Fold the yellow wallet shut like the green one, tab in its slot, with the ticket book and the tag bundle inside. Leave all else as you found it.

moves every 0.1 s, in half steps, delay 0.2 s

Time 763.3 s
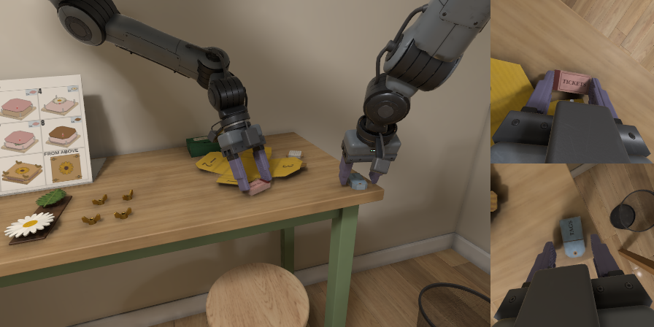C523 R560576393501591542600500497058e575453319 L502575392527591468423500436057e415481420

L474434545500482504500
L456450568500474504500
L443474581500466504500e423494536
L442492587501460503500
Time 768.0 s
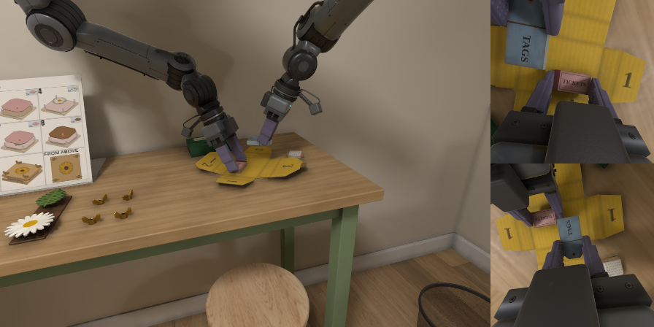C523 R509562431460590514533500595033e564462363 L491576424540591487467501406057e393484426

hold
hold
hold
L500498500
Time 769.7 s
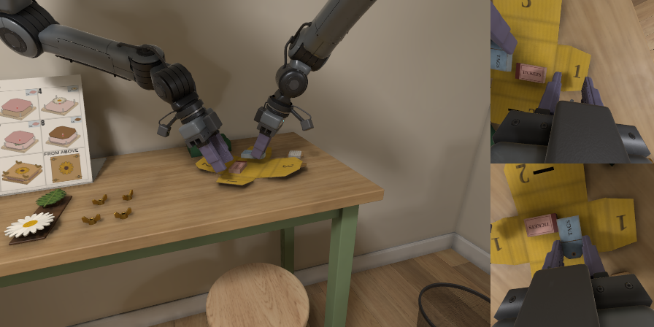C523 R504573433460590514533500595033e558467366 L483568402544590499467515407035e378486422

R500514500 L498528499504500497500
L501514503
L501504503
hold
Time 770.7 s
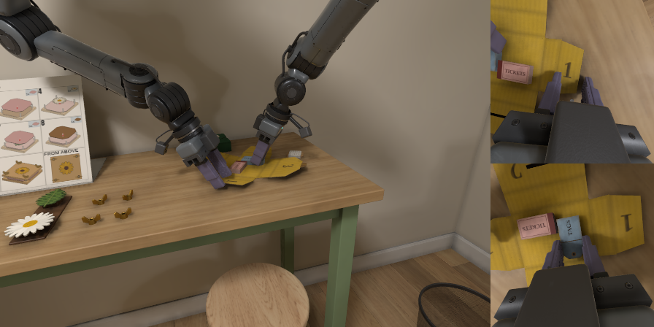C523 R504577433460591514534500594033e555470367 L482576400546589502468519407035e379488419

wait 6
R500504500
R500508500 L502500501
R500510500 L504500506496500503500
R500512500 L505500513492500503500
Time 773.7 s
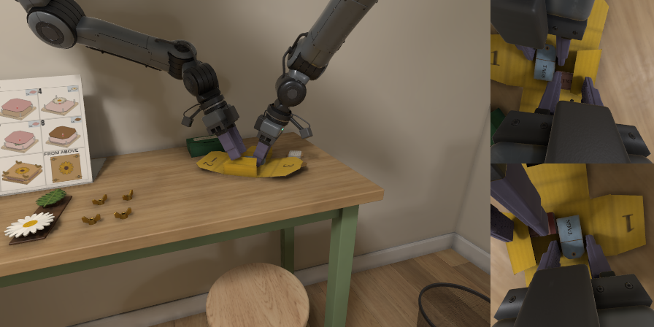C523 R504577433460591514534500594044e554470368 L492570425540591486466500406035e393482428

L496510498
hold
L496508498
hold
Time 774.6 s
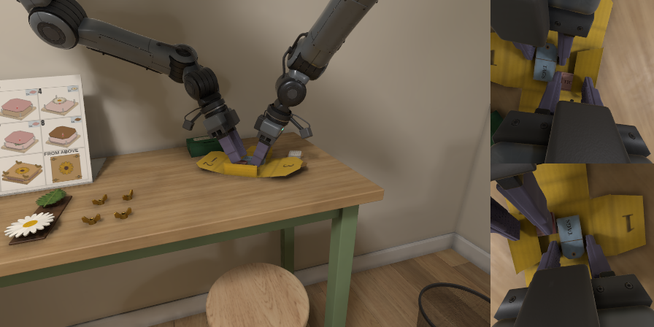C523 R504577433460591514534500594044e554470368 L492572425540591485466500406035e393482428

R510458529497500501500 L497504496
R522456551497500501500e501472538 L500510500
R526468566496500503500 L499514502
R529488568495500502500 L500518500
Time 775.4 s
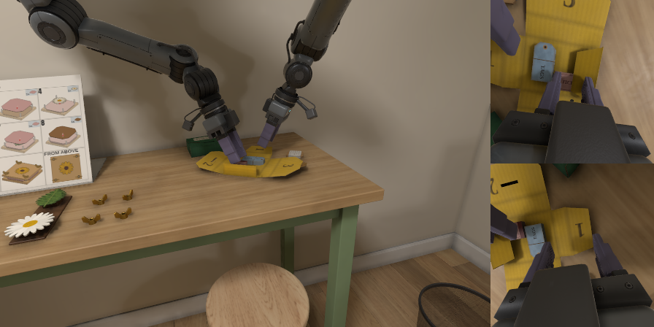C523 R511571451458590509534506594064e548464383 L492572425539591484465499406035e394482428

R499522488501500498500
R495510482504500497500
R496500480504500497500
R496494485505500498500
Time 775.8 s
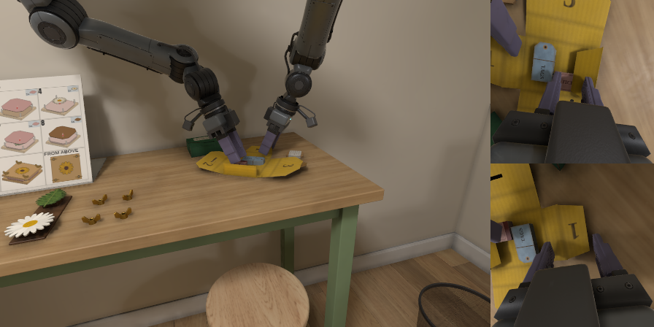C523 R511576452458590509534506594064e540466388 L492572425539591484465499406035e394482428

R494492484511500496500
R494490481516500494500
R492488476516500494500 L497516496
R490488471512500497500
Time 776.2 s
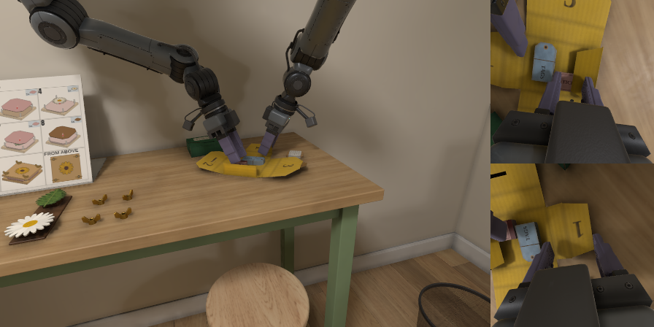C523 R511574450462591516534498594065e548467381 L492572425539591484465499406035e394482428

R488484465505498498500
R488478465
R487474467494500504500
R487478463488500505500
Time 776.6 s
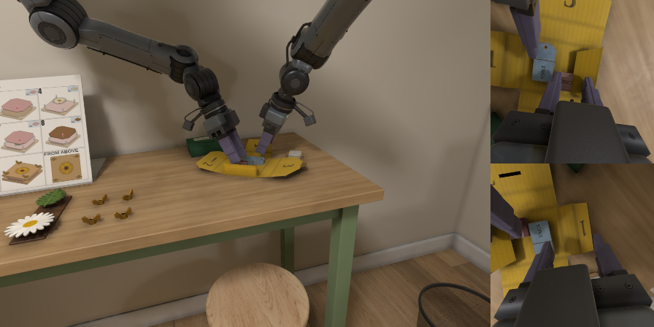C523 R509570444464590524534489593064e556467370 L492572425539591484465499406035e394482428

R485484462487500505500
R484490459487500505500
R483500456
R483510456
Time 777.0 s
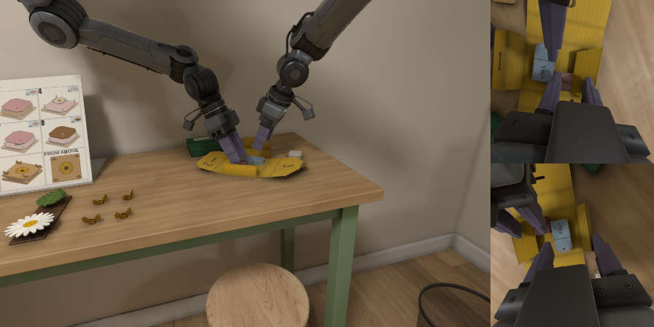C523 R506566437462591517534497594064e560465367 L492572425539591484465499406035e394482428

R486520460
R490522471
R494522481
R497520492e496502505
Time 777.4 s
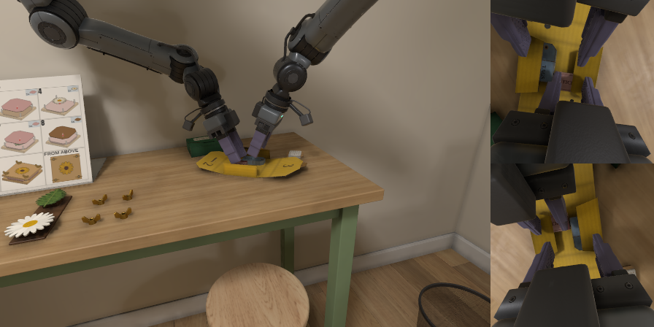C523 R503568428461591515534500594064e561466362 L492572425540591484465499406035e394482428

R500520496
R500516500 L495514497
R500512500 L481500502
L463484508
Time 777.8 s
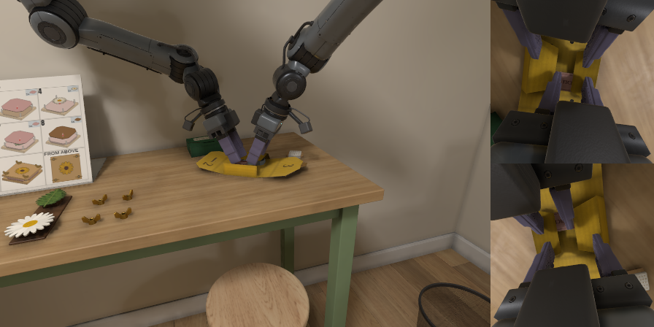C523 R502572427461591515534500594064e560467362 L492572425540591485465499406035e394482428

L434474521504500506500
L427466536506500510500
R500510500 L420476541508500520500
L418492540510500529500
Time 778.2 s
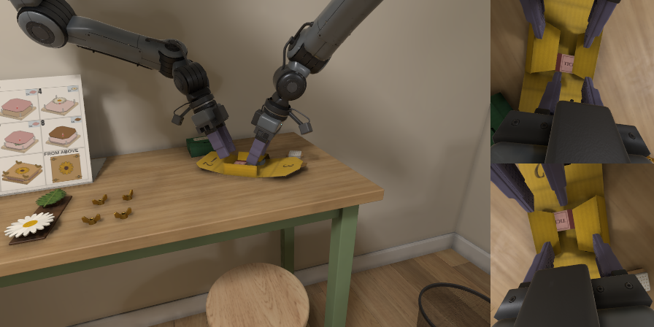C523 R502572427460591515534500594064e560468362 L482568428537592487466500406035e386481430

L426508537511500532500
L433522532512500535500
L447538526511500532500
L466548519509500527500
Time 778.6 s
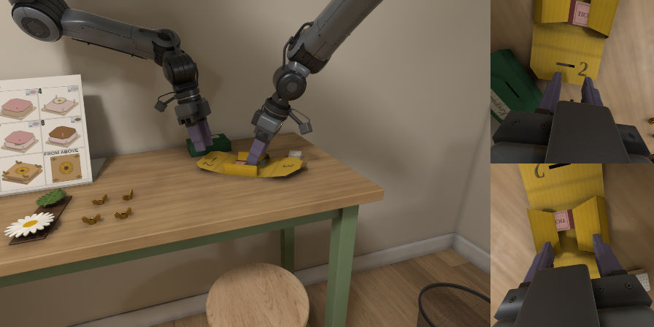C523 R502572427460591515534500594064e560468362 L465567437518598494466500406035e381477434

L482546509506500519500
L496536503505500509500
L500520500
L500506500
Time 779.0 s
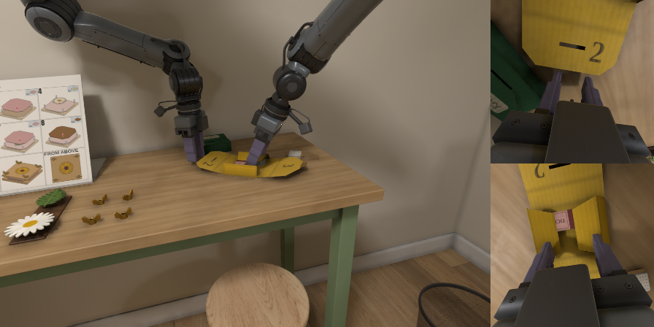C523 R502572427460591515534500594064e560468362 L459576440501600500466500406035e389478434

hold
hold
R500508500503500499506
R500508500505500498511
R502506501506500496500
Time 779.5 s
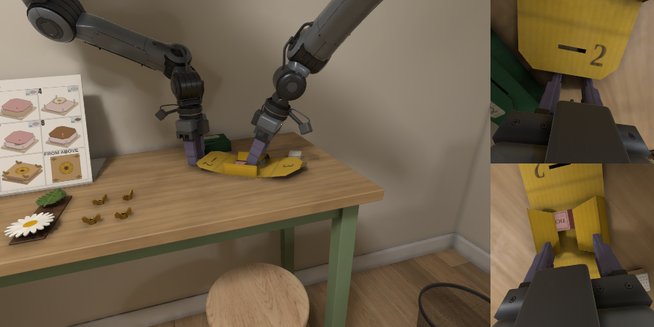C523 R502572427460591515534500594064e560468362 L459578440500600501466501406035e390478433

R503506504506500496500
R502508505505500498500
R504508506505500498500
hold
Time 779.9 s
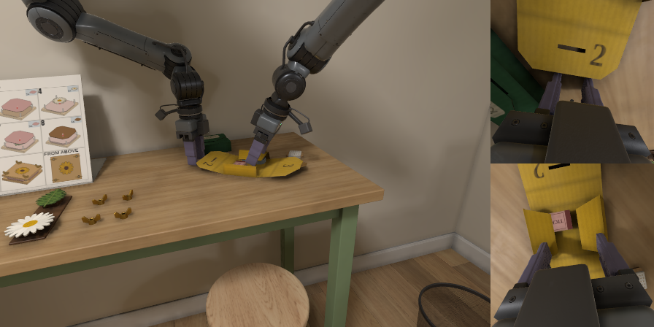C523 R502572427462591518534496594075e561467361 L459578440500600501466501406035e390478433

hold
hold
L507500499497500496500
L515500496495502491500e497496505
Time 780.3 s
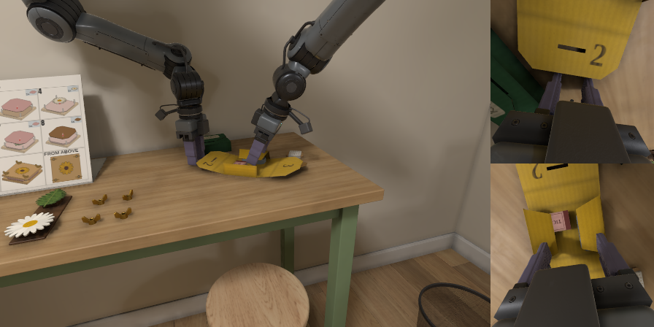C523 R503572428462590519534494594075e561467360 L459578440500600501466501406035e390478433

L514490494493502483500
L514476494490500475500
L523464489487500467500
L533454487488500465500
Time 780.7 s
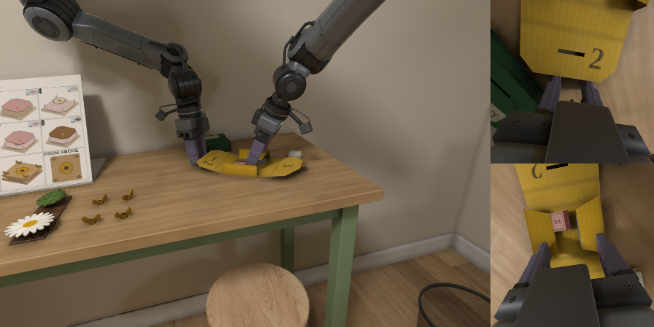C523 R503572428462590519534494594075e561467360 L461577439509600496465500406035e388478434

L545452482487500467500
L549454482488500470500
L552464481491500473500
L554474480494500481540
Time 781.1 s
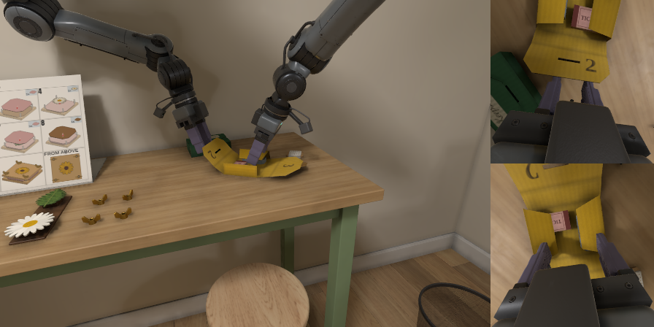C523 R503572428462590519534494594075e561467360 L469567436533594487465499406035e377477434

L561484481496500489540
L564492482499500497540
L555506487500500500540
R500508500501500498504 L545518491500500500540
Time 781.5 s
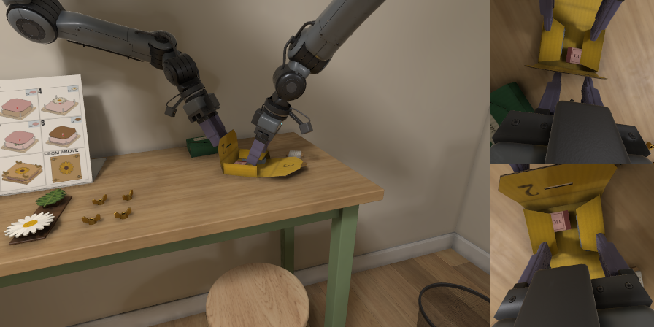C523 R503572428462590519534494594075e561467360 L482562432544588484466500406035e379478433

R502506501498502504500 L534526494500500500540
R501500503498502508500 L528526498500500500532
R502496501497500512500 L516522499
R504492500494500513500 L507516499
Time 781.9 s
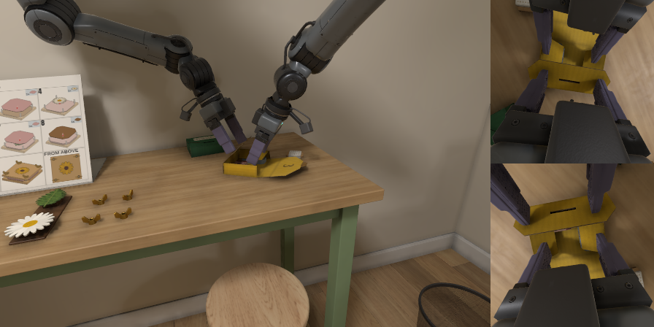C523 R503572428460590519534496594074e561467360 L491566430544588483465500406082e389480431

R509490500493500510500 L502512501
R516488494496498505500 L500512500
R530482488504488500500 L498512499
R541478484513474495460 L498510499
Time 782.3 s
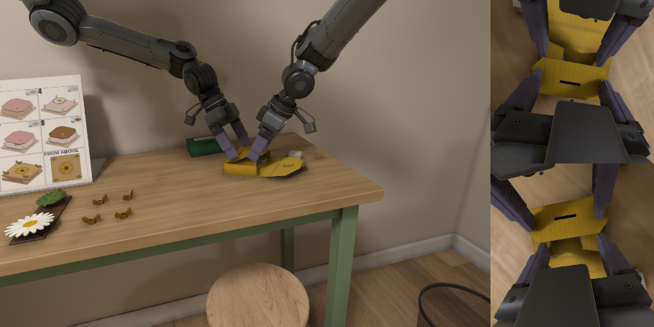C523 R504570428453587515534502594079e561467361 L493569430544588484465500406092e393481430

R549480482521462493460
R550486480524454492460 L496506500
R550492480527450491500
R545496482528448489467
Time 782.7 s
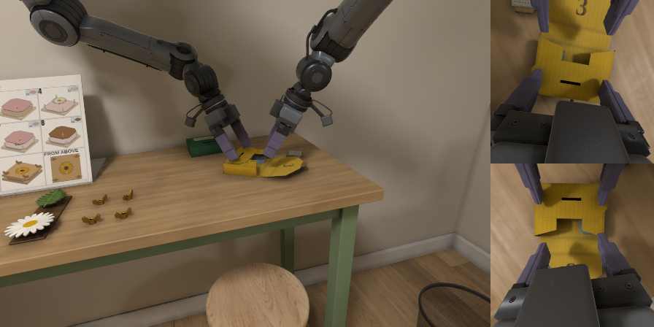C523 R513565424453587515512489599070e567461358 L493569430544588484465500406092e393481430

R544500479528450489500
R543500481527450491500
R543502481527450491500
R539504484528450489500
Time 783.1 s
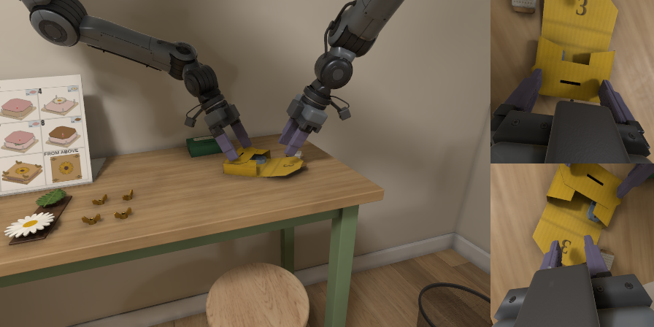C523 R524565420454588515473470592039e572456355 L493569430544588484465500406092e393481430

R535508484526448488500
R531508486526448488500
R526510488527450491500
R521512488524454492500e505488504
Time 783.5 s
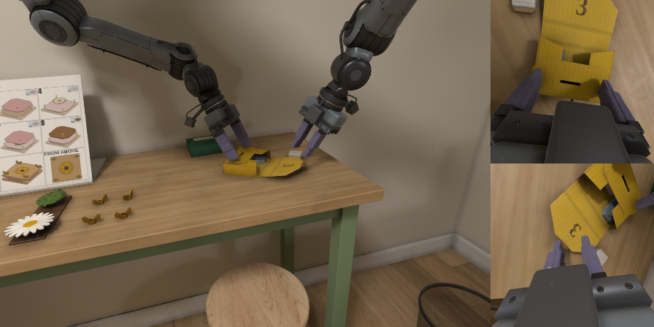C523 R532565416455588515439457566030e574452353 L493569430544588484465500406092e393481430

R514510494520462492500
R505508498515470492500
R498506499509482495500
R498502499
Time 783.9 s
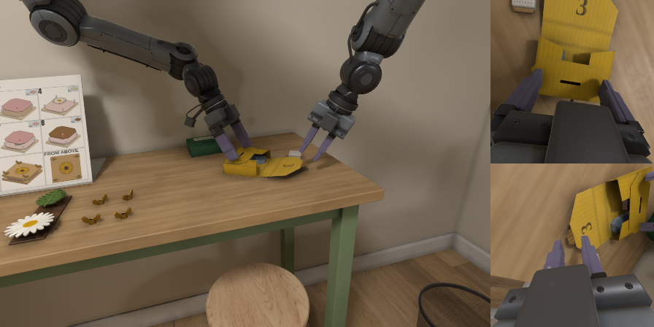C523 R536568414456588516419453536030e575450353 L493569430544588484465500406092e393481430

hold
hold
R496512503
R490524506499502502500
R486528506
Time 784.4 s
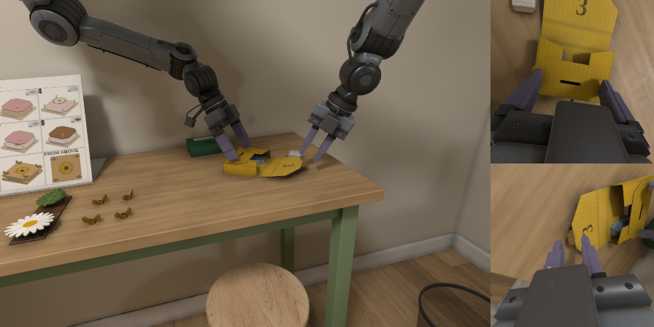C523 R536568414456589516417454530030e575449354 L493569430544588484465500406092e393481430

R488526505
R492520503
R493514501
hold
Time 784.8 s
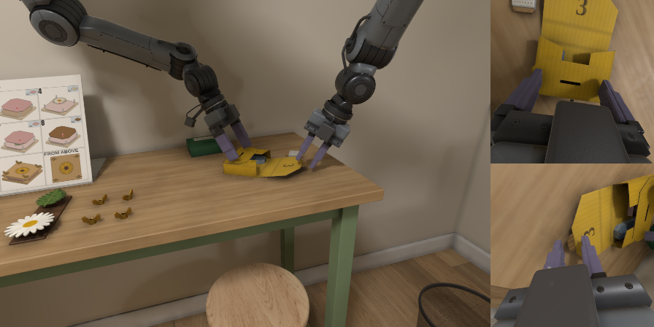C523 R534573416456588516417453531030e572454357 L493569430544588484465500406092e393481430

hold
R502500501500502500470
hold
hold
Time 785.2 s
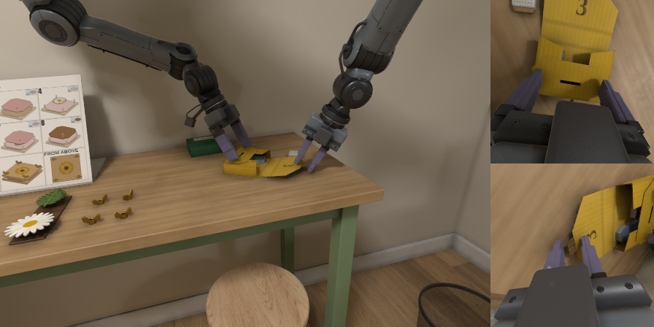C523 R533575416456588516417453531030e571455358 L493569430544588484465500406092e393481430

hold
R498500499
hold
hold
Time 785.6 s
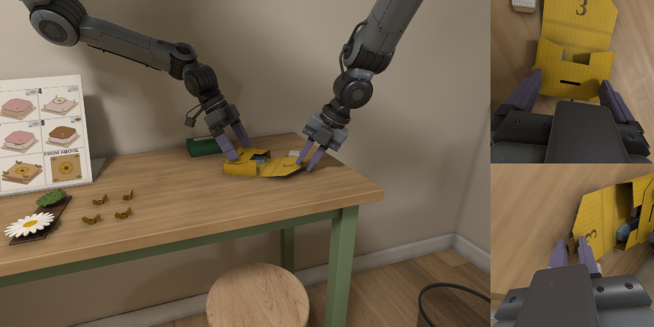C523 R533575416456588516418453532014e571455357 L493569430544588484465500406092e393481430

hold
R500500500499500497500
R498502499495500487500
R498504499492500476500
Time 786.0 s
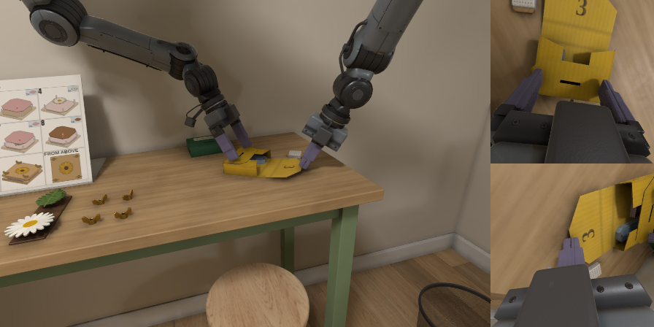C523 R533575416456588516418453531000e571455357 L493569430544588484465500406092e393481430

R497504501488500470500
R497506501488500470500
R497506501488500470500
R497504501488500470500
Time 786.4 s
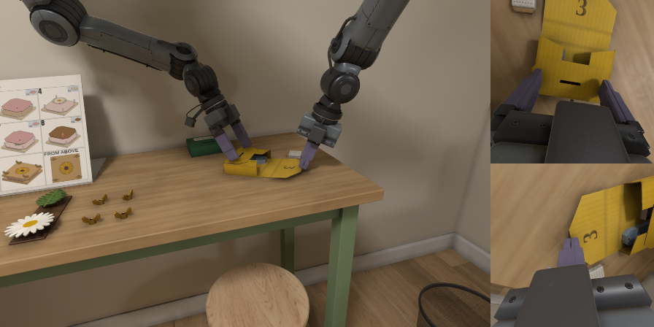C523 R533576416471595511411469534000e570454361 L493569430544588484465500406092e393481430

R497504501487500471500
R497506501489500472500
R496506498488500470500
R496504498488500470500
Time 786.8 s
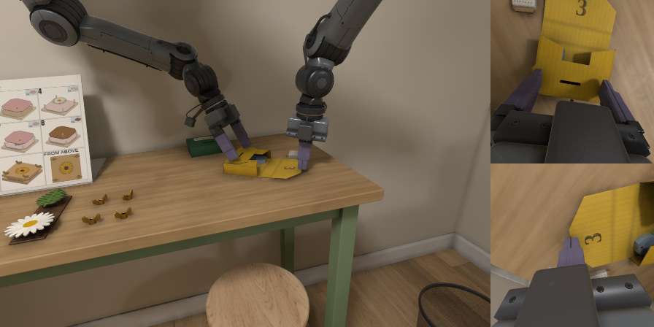C523 R533577416494600502407493536000e566455369 L493569430544588484465500406092e393481430

R496502500487500471500
R497500501490500475515
R497494501497498492500
R498486499504500511500
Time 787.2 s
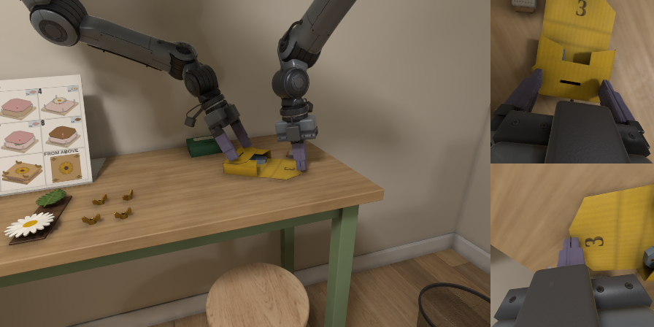C523 R533577416517598493408518535000e557459379 L493569430544588484465500406092e393481430

R501480498507500521500
R501476498508500524500 L499506497
R501476498509500522500
R504476497507500521485e539472466
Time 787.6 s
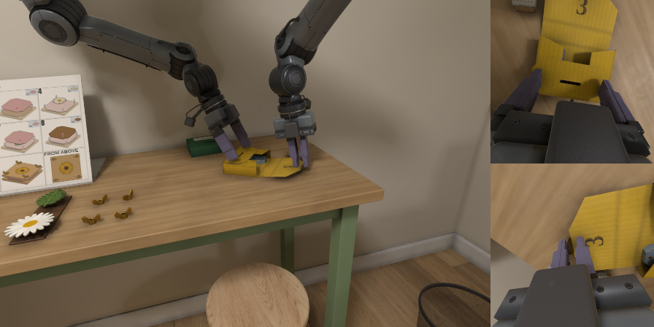C523 R532575416514599494408515535016e559457378 L493569431544588484465500406092e393481430

R517482493506500516500
R532492489504500511500
R531516486502500505500
R522536491
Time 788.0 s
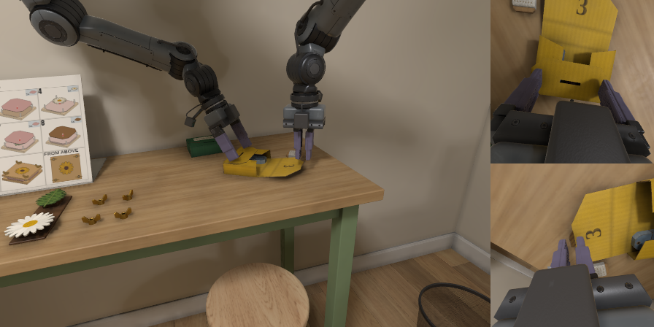C523 R534570416499600500406499535016e568451370 L493569431544588484465500406092e393481430

R501544498
R487538505
R486522502
hold
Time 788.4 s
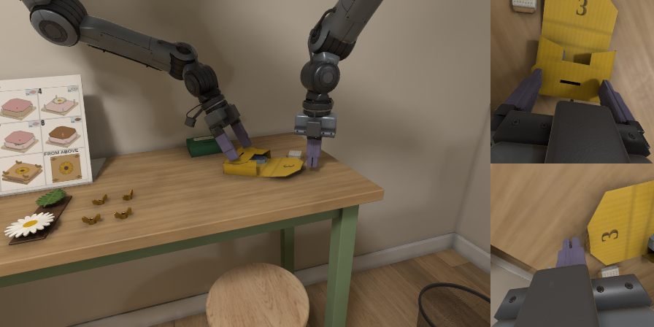C523 R539576414497600501407497535000e568453368 L493569430544588484465500406092e393481430

R500500500
R500500500
hold
hold
hold
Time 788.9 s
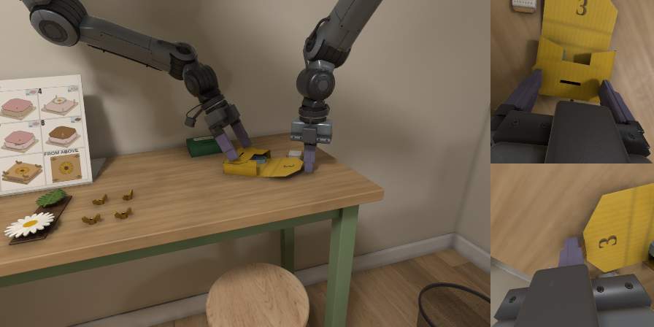C523 R537578415497600501407497535000e566455369 L493569430544588484465500406092e393481430

R490500502
R481498506501500503500
R481484506506500516500
R481464506511500528500
R471444510513500533500
R456436517514500536500
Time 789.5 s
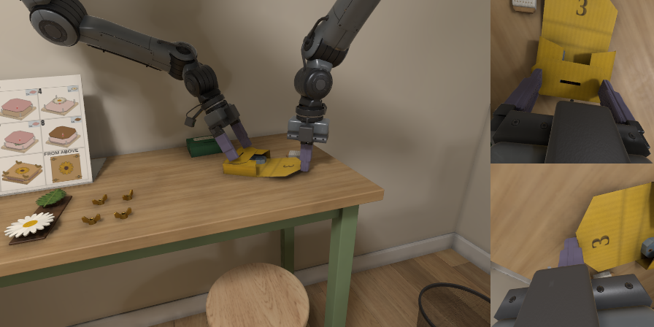C523 R534577416492600503407492535000e567455368 L493569431544588484465500406092e393481430

R443442521514500536500
R432454525513500533500
R423468529508500524500
R415482532505500513500
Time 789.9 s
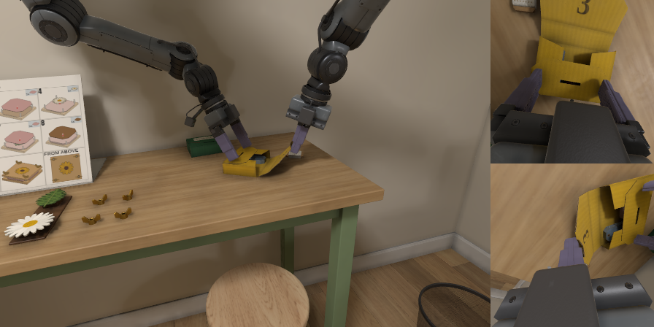C523 R526564419467594512412465533000e573450359 L493569431544588484465500406092e393481430

R413500533e474522541
R422516528501500503500e467526544
R443528521
R463530513
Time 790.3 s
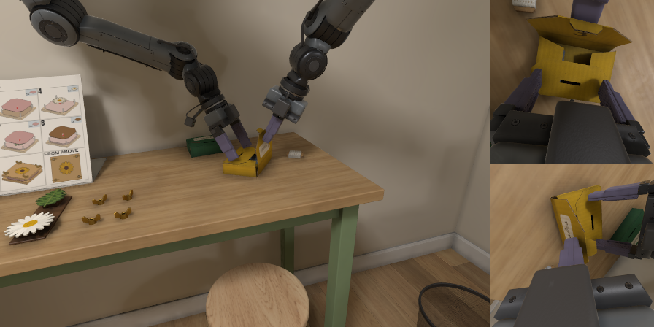C523 R508560426456588516417453531000e570453363 L493569431544588484465500406092e393481430

R482526505
R493520501
R498512499
R504508497
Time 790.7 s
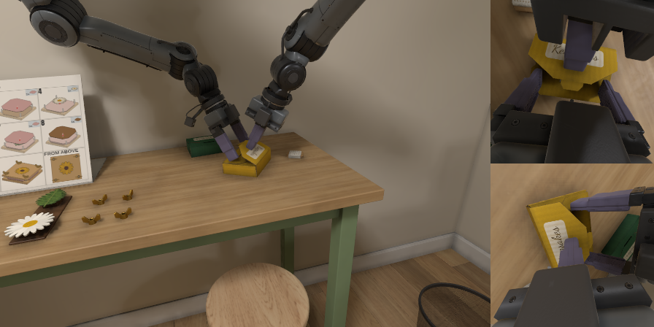C523 R499566429456588516418453531000e564458369 L493569431544588484465500406092e393481430

R509504495
R512504495
R512504495
R512504495
